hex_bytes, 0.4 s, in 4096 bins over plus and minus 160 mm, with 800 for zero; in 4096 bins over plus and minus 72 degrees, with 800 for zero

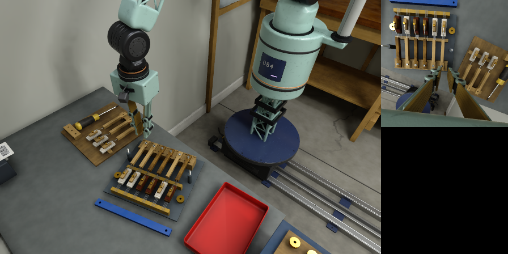R -164 675 643, -1 100 0, -89 -1 45, 22. Base. Camera 785, 1 72 70, 100 -1 0

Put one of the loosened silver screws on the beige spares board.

8054798AF7F980C792E08800800800
